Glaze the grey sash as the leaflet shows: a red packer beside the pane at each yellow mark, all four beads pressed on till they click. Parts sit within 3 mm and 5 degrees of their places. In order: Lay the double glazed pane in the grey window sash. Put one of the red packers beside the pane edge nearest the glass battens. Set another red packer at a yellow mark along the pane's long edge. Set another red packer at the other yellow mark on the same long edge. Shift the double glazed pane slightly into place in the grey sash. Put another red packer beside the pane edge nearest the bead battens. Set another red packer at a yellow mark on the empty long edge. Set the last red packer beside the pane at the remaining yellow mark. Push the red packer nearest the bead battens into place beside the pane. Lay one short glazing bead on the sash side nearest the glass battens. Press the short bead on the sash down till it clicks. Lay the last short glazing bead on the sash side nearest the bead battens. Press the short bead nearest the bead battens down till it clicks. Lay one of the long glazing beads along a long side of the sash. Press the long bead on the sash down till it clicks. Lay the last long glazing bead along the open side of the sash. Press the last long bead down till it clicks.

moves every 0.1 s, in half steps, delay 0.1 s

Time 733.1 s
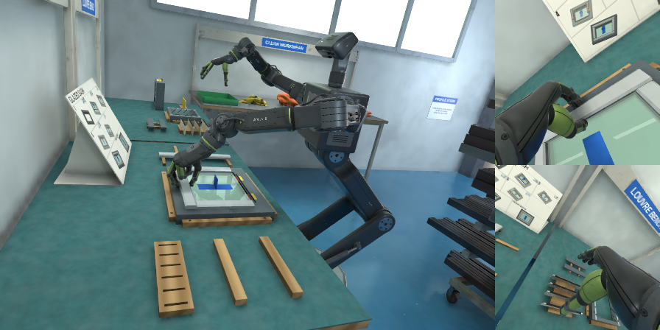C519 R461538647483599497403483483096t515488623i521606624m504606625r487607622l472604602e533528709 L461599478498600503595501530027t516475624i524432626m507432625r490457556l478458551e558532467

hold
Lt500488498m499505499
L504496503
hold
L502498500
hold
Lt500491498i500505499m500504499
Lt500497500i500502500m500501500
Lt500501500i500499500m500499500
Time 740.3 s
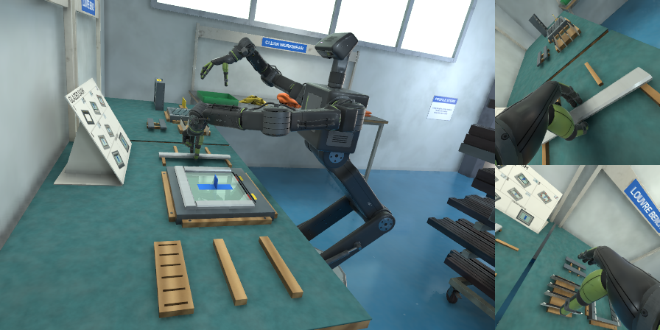C519 R461538647483598497403483483096t515488623i521606624m504606625r487607622l472604602e533528709 L457605562499600502530502405040t515480624i524426626m506425626r490460566l479461560e526547499

hold
Lt500495500i500506499m500506499
hold
Li500506500m500505500
Lt500496500i500504500m500504500
Lt500501500i500499500m500504500
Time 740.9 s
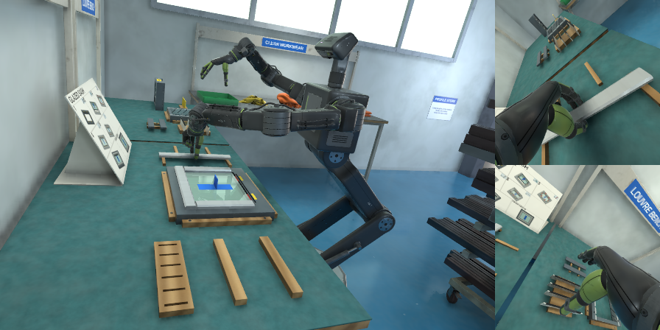C519 R461538647483599497403483483096t515488623i521606624m504606625r487607622l472604602e533528709 L457605562499600502530502405029t515476625i524432626m506432625r490460566l479461560e526548499

Lt500499500i500501500m500501500
Lt500494499i499504499m500501499r500500499l500500499
Lt501489498i499506499m500503499r500500497l500500498
L502496498t501488497i499506498m500505498l501500497
L502484500i499506499r500500497
L503468496502498500500i499507499r500500497l501499497
L513456486502486500500t501489498m500505499r500500497
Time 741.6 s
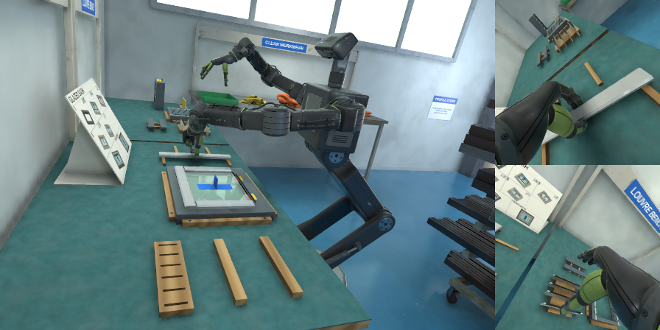C519 R461538647483599497403483483096t515488623i521606624m504606625r487607622l472604602e533528709 L457603562499600502530502405028t515475624i524432625m506432625r490460563l479461556e526546499

L523448474500474500500r500500497l500500498
L529446463500468500500r500500497l500500498
L534450458500466498500e543450445
L537458454500464498500e546452448
L538466450500464500500r500499498l500499499e550456450
